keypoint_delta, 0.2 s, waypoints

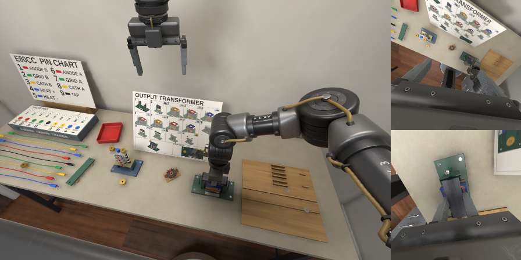R 78 648 317, 0 100 0, 20 0 98, 33. L -92 240 439, 0 100 0, 100 0 4, 110. Base. Camera 739, 0 74 67, 100 0 0

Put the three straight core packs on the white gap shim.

R500500499498499492502499510 L500500500 B500500500
